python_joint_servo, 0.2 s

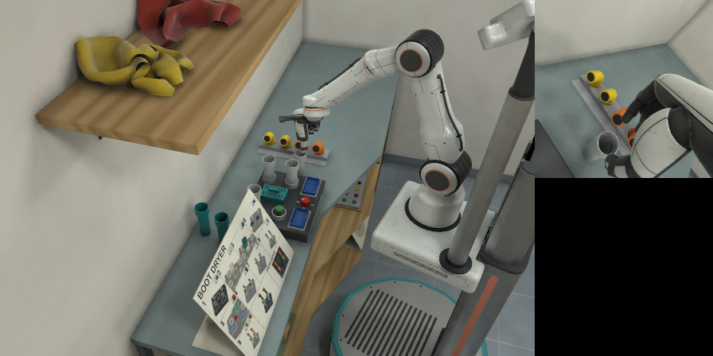R joints 5 18 120 -72 33 91, 614 -124 156, 0 0 -100, 64 -77 0, 39, tips 21 24 176, 21 109 178, 9 62 106, -14 57 94, -30 55 84. Torso joints 584. Base. Camera -90 1134 1283, 42 -61 -67, -83 -55 -2
arm.servo_j([0.080, 0.322, 2.090, -1.253, 0.579, 1.584])
arm.gripper.move(0.039)
arm.move_thumb(0.021, 0.024, 0.176)
arm.move_index(0.021, 0.109, 0.178)
arm.move_middle(0.009, 0.062, 0.106)
arm.move_ring(-0.014, 0.057, 0.094)
arm.move_little(-0.030, 0.055, 0.084)
torso.move(0.584)
base.move(0.000, 0.000, 0.000)

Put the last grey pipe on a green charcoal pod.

arm.servo_j([0.073, 0.351, 2.089, -1.299, 0.578, 1.637])
arm.gripper.move(0.040)
arm.move_middle(0.009, 0.061, 0.105)
arm.move_little(-0.030, 0.056, 0.084)
